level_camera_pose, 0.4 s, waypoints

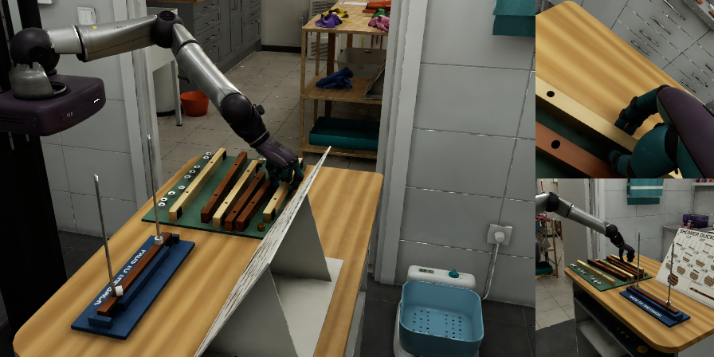R 41 655 1309, 3 100 4, 96 -2 -28, 25, tips 15 27 124, 24 67 126, 6 67 125, -10 42 60, -22 40 55. Base. Camera 689, 0 44 90, 100 0 0
R510664577503600504596498472025t500500500i500500500m500500500r500500500l500500500 B500500500

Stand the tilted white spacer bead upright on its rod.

R510648577503600504596498472025t500499500i500501499r500499504l500499504
